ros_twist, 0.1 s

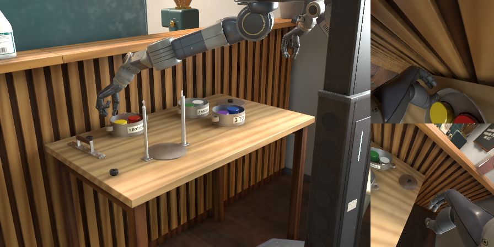R 402 -320 256, 0 0 -100, 100 0 0, 24, tips 15 27 124, 24 66 125, 6 66 125, -10 40 66, -21 39 60. L 655 463 81, 0 0 -100, -59 -80 0, 18, tips 15 -30 124, 23 -64 126, 6 -63 125, -10 -40 67, -21 -39 60. Base. Camera -787 1049 579, 78 -52 -34, -56 -83 -2

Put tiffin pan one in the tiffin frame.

right_twist: {linear: {x: 0.000, y: 0.000, z: 0.000}, angular: {x: 0.00, y: 0.00, z: 0.00}}
right_gripper: {position: 0.024}
right_thumb: {thumb_x: 0.000, thumb_y: 0.000, thumb_z: 0.000}
right_index: {index_x: 0.000, index_y: 0.000, index_z: 0.000}
right_middle: {middle_x: 0.000, middle_y: 0.000, middle_z: 0.000}
right_ring: {ring_x: 0.000, ring_y: 0.000, ring_z: 0.000}
right_little: {little_x: 0.000, little_y: 0.000, little_z: 0.000}
left_twist: {linear: {x: 0.002, y: 0.000, z: -0.076}, angular: {x: 0.00, y: 0.00, z: 0.00}}
left_gripper: {position: 0.018}
left_thumb: {thumb_x: 0.000, thumb_y: 0.000, thumb_z: 0.000}
left_index: {index_x: 0.000, index_y: 0.000, index_z: 0.000}
left_middle: {middle_x: 0.000, middle_y: 0.000, middle_z: 0.000}
left_ring: {ring_x: 0.000, ring_y: 0.000, ring_z: 0.000}
left_little: {little_x: 0.000, little_y: 0.000, little_z: 0.000}
cmd_vel: {linear: {x: 0.000, y: 0.000}, angular: {z: 0.00}}
